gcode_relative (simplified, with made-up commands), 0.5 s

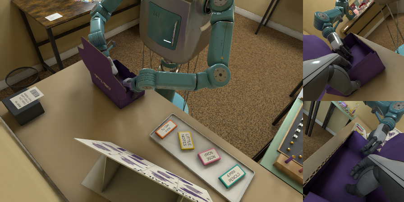R 438 -50 17, 1 0 -100, 25 97 1, 24, tips 15 27 124, 21 66 125, 4 66 125. L 456 102 42, 0 0 -100, 2 100 0, 14, tips 15 -35 122, 21 -63 125, 4 -65 124. Base. Camera 924 574 790, -52 -39 -76, -66 74 8

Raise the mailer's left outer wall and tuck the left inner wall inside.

T1 G91 G1 X0.0 Y0.0 Z0.0 A0.0 B0.0 C0.0 S20.3
T2 G91 G1 X-0.1 Y1.2 Z-13.3 A0.0 B0.0 C0.0 S0.0
